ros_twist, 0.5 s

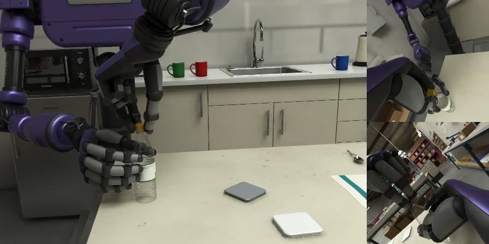R 787 168 127, 39 91 -11, 92 -39 1, 55, tips 25 38 217, 37 119 220, 7 119 219, -21 119 213, -48 118 191. L 789 173 219, -1 1 -100, 71 70 0, 19, tips 33 -58 217, 41 -106 220, 11 -99 217, -18 -75 98, -39 -73 89. Camera 1723 238 454, -97 5 -24, 6 100 -4

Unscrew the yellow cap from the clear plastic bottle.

right_twist: {linear: {x: 0.000, y: 0.000, z: 0.000}, angular: {x: 0.00, y: 0.00, z: 0.00}}
right_gripper: {position: 0.040}
right_thumb: {thumb_x: 0.000, thumb_y: 0.000, thumb_z: 0.000}
right_index: {index_x: 0.000, index_y: 0.000, index_z: 0.000}
right_middle: {middle_x: 0.000, middle_y: 0.000, middle_z: 0.000}
right_ring: {ring_x: 0.000, ring_y: 0.000, ring_z: 0.000}
right_little: {little_x: 0.000, little_y: 0.000, little_z: 0.000}
left_twist: {linear: {x: -0.001, y: 0.000, z: -0.001}, angular: {x: 0.01, y: -0.01, z: 1.45}}
left_gripper: {position: 0.004}
left_thumb: {thumb_x: -0.002, thumb_y: -0.017, thumb_z: -0.006}
left_index: {index_x: 0.000, index_y: 0.007, index_z: -0.002}
left_middle: {middle_x: 0.000, middle_y: 0.007, middle_z: -0.003}
left_ring: {ring_x: 0.000, ring_y: 0.000, ring_z: 0.000}
left_little: {little_x: 0.000, little_y: 0.000, little_z: 0.000}
